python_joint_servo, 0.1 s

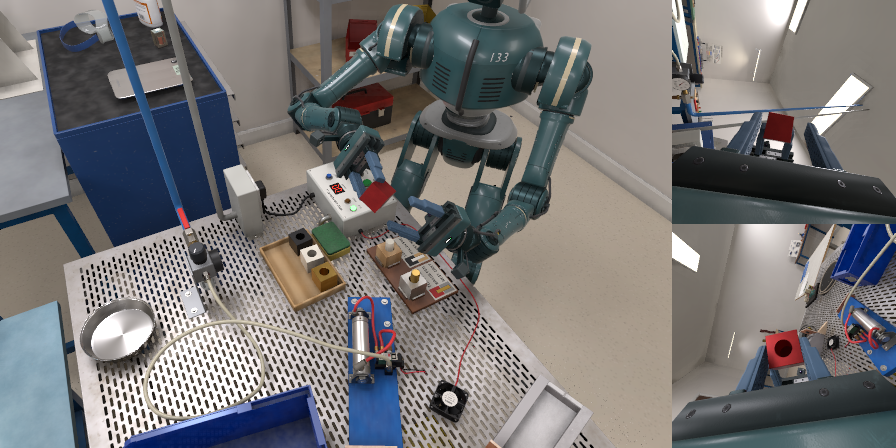R joints 50 35 -42 108 -140 34 79, 597 -59 293, 77 64 -5, 31 -43 -85, 44. L joints 33 3 -15 78 -51 41 -10, 610 19 261, 45 -72 53, -31 42 85, 60. Torso joints 328. Base. Camera 1222 174 892, -61 -30 -73, -45 89 1
right.servo_j([0.879, 0.607, -0.731, 1.890, -2.451, 0.587, 1.380])
right.gripper.move(0.044)
left.servo_j([0.575, 0.052, -0.265, 1.356, -0.899, 0.709, -0.181])
left.gripper.move(0.060)
torso.move(0.328)
base.move(0.000, 0.000, 0.000)

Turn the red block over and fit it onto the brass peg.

right.servo_j([0.878, 0.608, -0.731, 1.890, -2.450, 0.584, 1.379])
right.gripper.move(0.034)
left.servo_j([0.582, 0.035, -0.277, 1.356, -0.910, 0.683, -0.186])
